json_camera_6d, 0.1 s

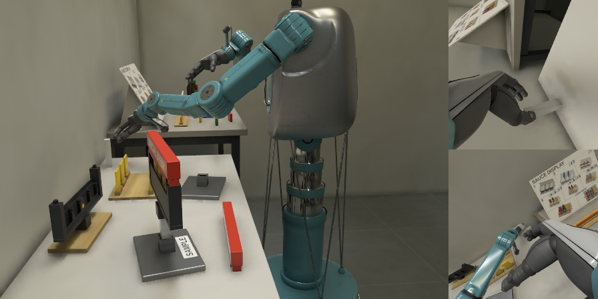R -88 -280 1483, -34 68 -65, -79 17 59, 96, tips 15 -12 123, 21 106 124, 4 106 125. L -398 -41 1517, -70 71 -9, 36 23 -90, 37, tips 15 -21 124, 21 -72 125, 4 -73 125. Base. Camera 1216, -1 -97 -26
{"right": {"position": [-0.088, -0.280, 1.483], "rotation": [-0.514, -0.714, -0.476, -0.787, 0.173, 0.592], "gripper": 0.096, "thumb": [0.015, -0.012, 0.123], "index": [0.021, 0.106, 0.124], "middle": [0.004, 0.106, 0.125]}, "left": {"position": [-0.398, -0.041, 1.517], "rotation": [0.622, 0.661, 0.420, 0.360, 0.235, -0.903], "gripper": 0.037, "thumb": [0.015, -0.021, 0.124], "index": [0.021, -0.072, 0.125], "middle": [0.004, -0.073, 0.125]}, "base": [0.000, 0.000, 0.000]}

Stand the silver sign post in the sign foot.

{"right": {"position": [-0.088, -0.280, 1.483], "rotation": [-0.514, -0.714, -0.476, -0.788, 0.173, 0.592], "gripper": 0.096, "thumb": [0.015, -0.012, 0.123], "index": [0.021, 0.106, 0.124], "middle": [0.004, 0.106, 0.125]}, "left": {"position": [-0.401, -0.039, 1.517], "rotation": [0.623, 0.659, 0.422, 0.360, 0.238, -0.902], "gripper": 0.037, "thumb": [0.015, -0.021, 0.124], "index": [0.021, -0.072, 0.125], "middle": [0.004, -0.073, 0.125]}, "base": [0.000, 0.000, 0.000]}
